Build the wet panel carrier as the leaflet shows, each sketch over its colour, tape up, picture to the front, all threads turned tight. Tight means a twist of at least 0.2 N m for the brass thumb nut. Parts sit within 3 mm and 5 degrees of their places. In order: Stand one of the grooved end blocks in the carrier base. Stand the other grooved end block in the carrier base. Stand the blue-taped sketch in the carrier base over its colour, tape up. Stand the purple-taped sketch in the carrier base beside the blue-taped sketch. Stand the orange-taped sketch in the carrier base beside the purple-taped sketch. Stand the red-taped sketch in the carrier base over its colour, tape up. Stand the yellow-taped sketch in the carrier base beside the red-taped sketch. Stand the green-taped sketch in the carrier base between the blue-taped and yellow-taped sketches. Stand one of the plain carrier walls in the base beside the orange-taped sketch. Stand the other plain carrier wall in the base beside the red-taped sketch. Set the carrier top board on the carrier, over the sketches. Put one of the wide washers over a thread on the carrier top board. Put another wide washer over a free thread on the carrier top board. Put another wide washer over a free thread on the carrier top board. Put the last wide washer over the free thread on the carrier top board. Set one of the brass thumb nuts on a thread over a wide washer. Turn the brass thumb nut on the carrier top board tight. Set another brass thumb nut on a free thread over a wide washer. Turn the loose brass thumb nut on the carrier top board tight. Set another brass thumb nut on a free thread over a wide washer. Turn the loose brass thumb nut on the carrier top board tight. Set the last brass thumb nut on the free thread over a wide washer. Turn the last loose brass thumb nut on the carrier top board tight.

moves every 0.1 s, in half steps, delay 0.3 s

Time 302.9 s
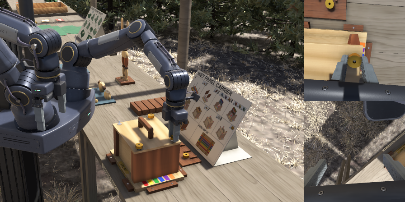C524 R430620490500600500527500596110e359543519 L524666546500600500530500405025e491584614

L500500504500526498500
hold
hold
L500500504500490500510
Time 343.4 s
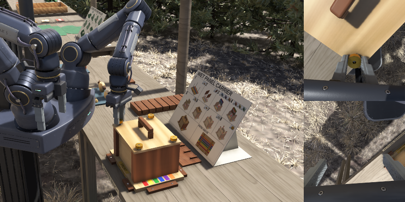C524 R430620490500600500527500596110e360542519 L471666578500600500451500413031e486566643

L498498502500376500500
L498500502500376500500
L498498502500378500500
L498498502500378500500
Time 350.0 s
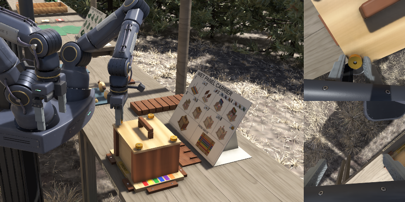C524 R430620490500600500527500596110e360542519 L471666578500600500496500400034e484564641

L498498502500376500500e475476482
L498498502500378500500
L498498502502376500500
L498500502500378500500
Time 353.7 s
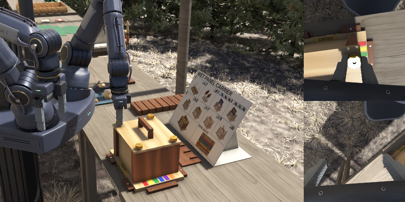C524 R430620490500600500527500596110e360542519 L471666577500600500490500599024e459545623

L498500504500618500500
L498500504500616500500
L498500504500616500500
L498500504500614500500e534524524
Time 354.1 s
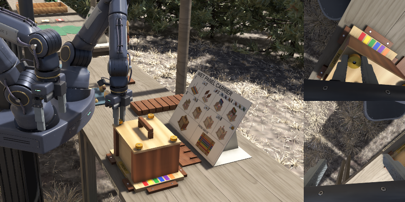C524 R430620490500600500527500596110e360542519 L471667577500600500569500572024e466548628

L498500504500616500500
L498500504500616500500
L498500504500618500500
L498500504500616500500
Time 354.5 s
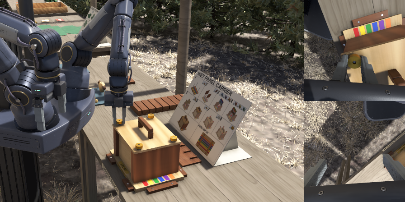C524 R430620490500600500527500596110e360542519 L471667577500600500600500498024e473553633

L498500504500616500500
L498500504500616500500e529530520
L498500504500618500500
L498500504500618500500
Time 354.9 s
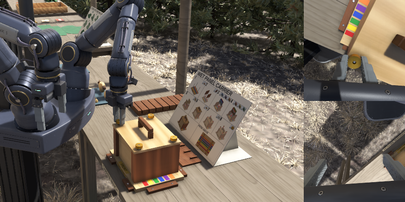C524 R430620490500600500527500596110e360542519 L471667577500600500572500430024e478558637

L498500504500618500500
L498500502500608500500
L498500502500570500500
L498500502500528500500
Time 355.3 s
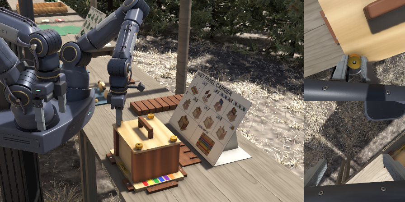C524 R430620490500600500527500596110e360542519 L471667577500600500485500401024e484564641

hold
hold
L498500502500490500510e502504502
L498500502500474500500
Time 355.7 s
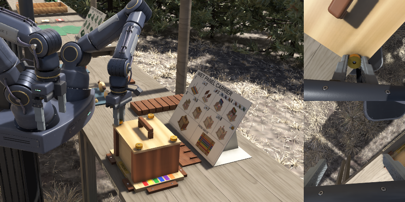C524 R430620490500600500527500596110e360542519 L471667577500600500446500416024e487567642

L498500502500438500500
L498498502500400500500
L498498502500380500500
L498498502500376500500
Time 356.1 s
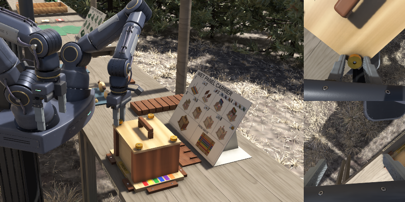C524 R430620490500600500527500596110e360542519 L471667578500600500458500409034e487567643

L500498500500376500500e477472482
L500498500500374498500
L498498502500374498500
L496500502500376500500
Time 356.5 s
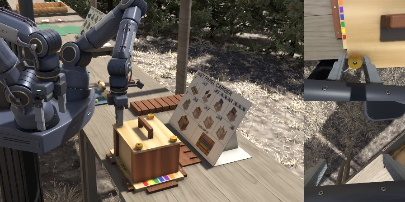C524 R430620490500600500527500596110e360542519 L471667578500600500539500408034e482561639

L498498502500378500500
L500498502500378500500e473480482
L498498502500376500500
L498500502500376500500
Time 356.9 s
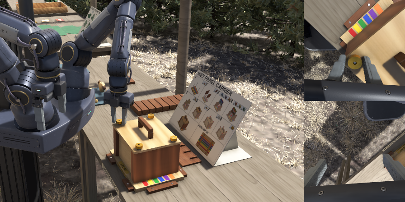C524 R430620490500600500527500596110e360542519 L471667578500600500596500473034e476555635

L498498502500376500500
L498498502500378500500
L498498502500378500500
L498500502500376500500
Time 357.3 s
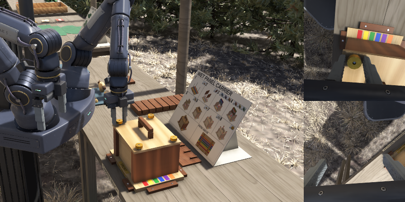C524 R430620490500600500527500596110e360542519 L471667578500600500581500558034e469550630

L498500502500376500500e468486476
L498498502500378498500
L498498502500378500500
L498500502500378500500
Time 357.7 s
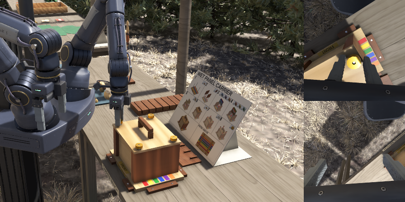C524 R430620490500600500527500596110e360542519 L471667578500600500506500600034e462547625

L498500502500376500500
L498498502500378498500e466492474
L498498502500378498500
L498500502500386500466
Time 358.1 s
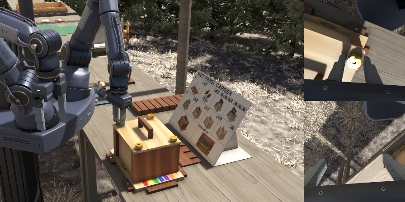C524 R430620490500600500527500596110e360542519 L471667578499600500427499568034e455544619

L500500502500416500500
L500498502500454500500
L500498502500482500500
L498498502
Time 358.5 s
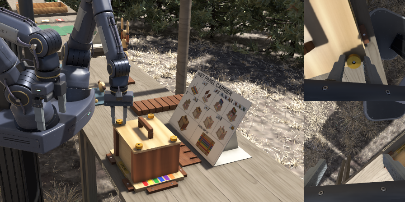C524 R430620490500600500527500596110e360542519 L471667578500600500400500499034e448543614

hold
Le494500496
hold
hold
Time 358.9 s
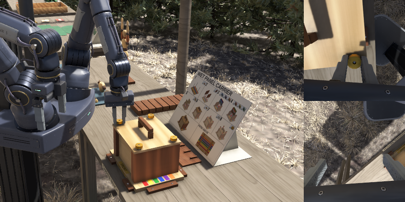C524 R430620490500600500527500596110e360542519 L471667578500600500402500478024e446543612

hold
L498498502500546500500
L498498502500594500500
L498498502500614500500
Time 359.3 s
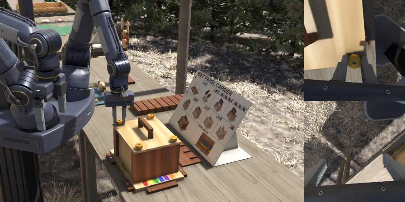C524 R430620490500600500527500596110e360542519 L471667578500600500402500478024e445543611

L498500502498618500500
L498500502498616500500
L498500502500618500500
L498500502500618500500e542512531
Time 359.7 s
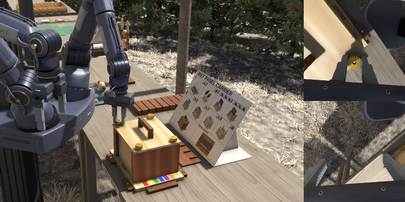C524 R430620490500600500527500596110e360542519 L471667578500600501408500540024e449543615

L498500502500618502500
L498500502500616502500
L498500504500616500500
L498500504500618500500
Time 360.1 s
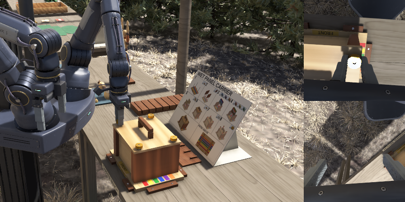C524 R430620490500600500527500596110e360542519 L471667577500600500460500592024e457544621

L498500504500616500500
L498500504500616500500
L498500504500618500500
L498500504500618500500
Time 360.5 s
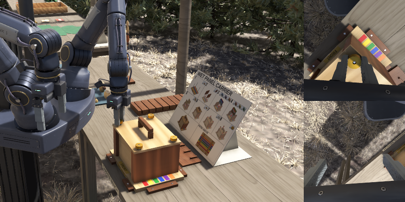C524 R430620490500600500527500596110e360542519 L471667577500600500551500586024e464547626

L498500504500618500500
L498500504500616500500e536526524
L498500504500618500500
L498500504500616500500
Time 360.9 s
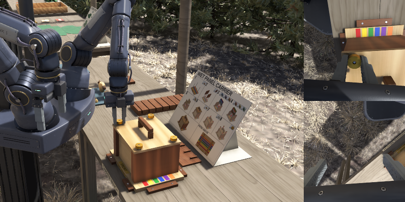C524 R430620490500600500527500596110e360542519 L471667577500600500598500519024e470551631

L498500504500616500500
L498500504500616500500
L498500504500616500500
L498500504500616500500e527532518
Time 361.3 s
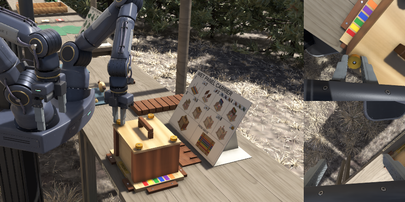C524 R430620490500600500527500596110e360542519 L471667577500600500579500438024e477556636

L498500504500618500500
L498500502500618500500
L498500502500612500500
L498500502500572500500
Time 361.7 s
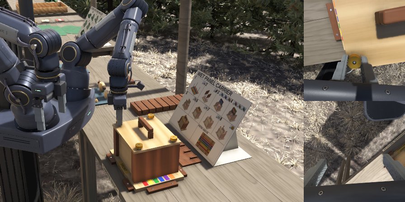C524 R430620490500600500527500596110e360542519 L471667577500600500507500400024e483562640

L498500502500528500500
hold
hold
hold
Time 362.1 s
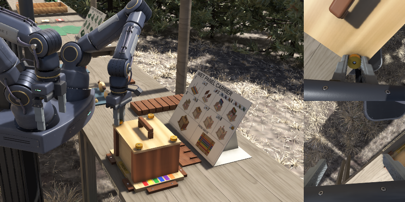C524 R430620490500600500527500596110e360542519 L471667577500600500448500414024e487567642

hold
L498500502500490500510
L498500502500474500500
L498500502500436500500e490488495
L498498502500400500500
L498498502500382498500
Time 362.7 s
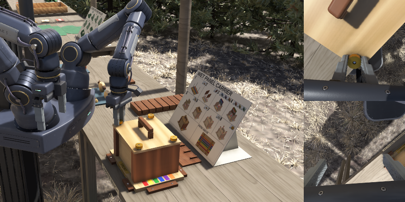C524 R430620490500600500527500596110e360542519 L471667577500600500448500414024e487567642

L498498502500378498500
L500498502500378500500
L500498502500376500500e479476483
L498498500500376500500
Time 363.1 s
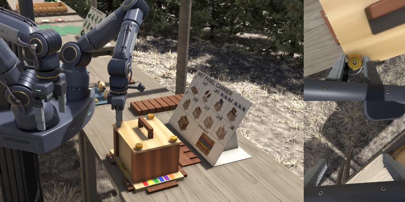C524 R430620490500600500527500596110e360543519 L471667578500600500508500400034e483562640

L498500502500378500500
L498498502500376500500
L498498502500374500500
L498498502500376500500
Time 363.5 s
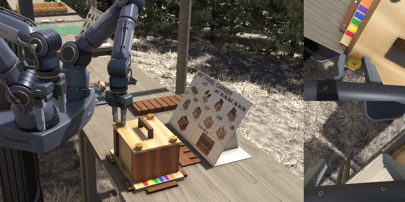C524 R430620490500600500527500596110e360542519 L471667578500600500582500443034e478557636

L498498502500376500500
L498498502500376500500
L498500502500378500500e470484478
L498500502500376498500
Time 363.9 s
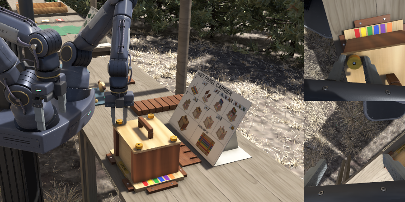C524 R430620490500600500527500596110e360542519 L471667578500600500596500528034e471551631

L498498502500378498500
L498498502500378500500
L498500502500378500500
L498500502500376500500
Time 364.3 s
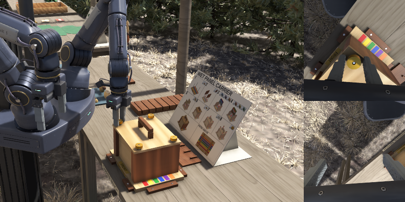C524 R430620490500600500527500596110e360542519 L471667578500600500539500592034e464547626

L498498502500378500500e468490476
L498498502500376500500
L498500502500378500500
L498500502500378500500
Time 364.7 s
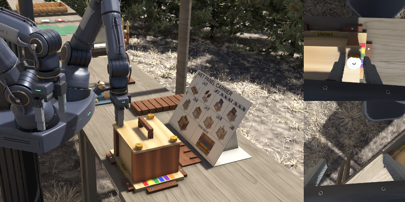C524 R430620490500600500527500596110e360542519 L471667578500600500453500588034e456544620

L500498502500384498466
L500498502500416498500
L498498502500454500500
L498500502500484500500
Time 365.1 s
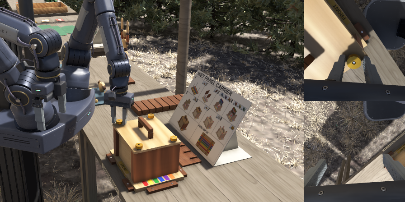C524 R430620490500600500527500596110e360542519 L471667578499600500402499520034e449543614

L498500502500496500500
hold
hold
hold
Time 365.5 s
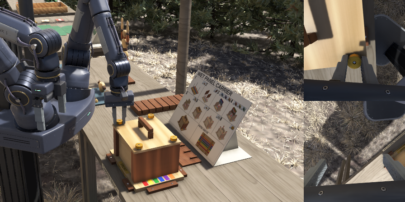C524 R430620490500600500527500596110e360542519 L471667578500600500402500478024e445543611

hold
L498500502500548500500
L498500502500594500500e536502530
L498500502500616500500
L498500502500616500500
L498500502500618500500
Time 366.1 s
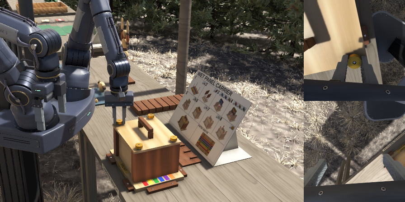C524 R430620490500600500527500596110e360542519 L471667578500600500401500490024e446543612

L498500502500616502500
L498500502500616502500
L496500502500618502500
L496500502500616502500
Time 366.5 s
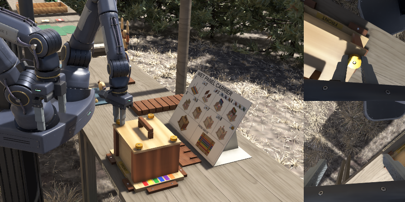C524 R430620490500600500527500596110e360542519 L471667578500600500433500575024e454544618

L496500502500618502500
L496500504500616502500e540518529
L496500504500618502500
L496500504500618500500
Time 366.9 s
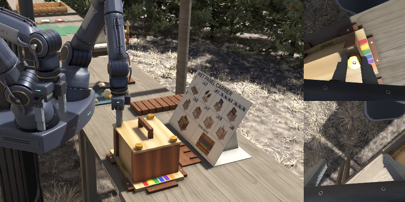C524 R430620490500600500527500596110e360542519 L471667577500600500512500599024e461546624

L498500504500618500500
L498500504502616500500
L498500504502614500500
L498500504502590500500
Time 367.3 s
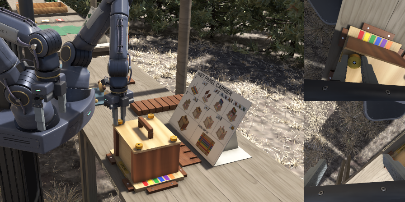C524 R430620490500600500527500596110e360542519 L471667577501600500583500556024e468549629

L498500504500568500500e523518514
L498500504500558500500
L498498502500500500500
hold
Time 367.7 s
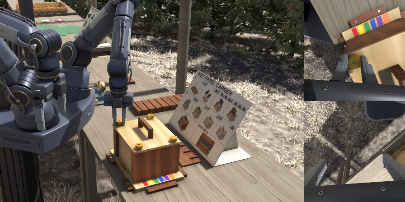C524 R430620490500600500527500596110e360542519 L471667577500600500599500488024e473553633

hold
hold
hold
L498498502500500500500
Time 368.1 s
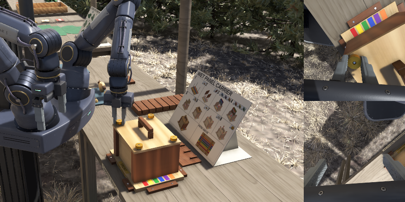C524 R430620490500600500527500596110e360542519 L471667577500600500598500482024e475554634

L498498502500520500500
L498498502500540500500
L498498502500536500500
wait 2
L498498502500504500511
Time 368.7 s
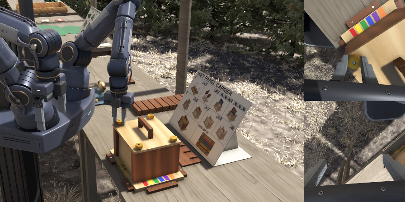C524 R430620490500600500527500596110e360542519 L471667578500600500595500470024e476555635

hold
hold
hold
hold
hold
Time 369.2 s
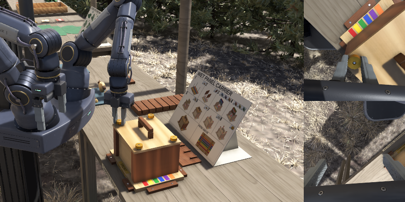C524 R430620490500600500527500596110e360542519 L471667578500600500593500464024e476555635

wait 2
L498488500
L498474502
L498448502
L498426504
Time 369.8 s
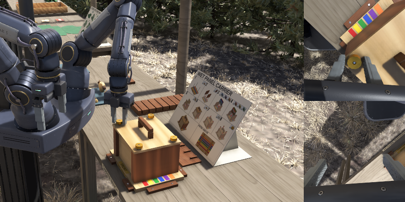C524 R430620490500600500527500596110e360542519 L471667578500600500593500463035e476555635

L494408506
L493402511
L491404511
L491414511500502500500
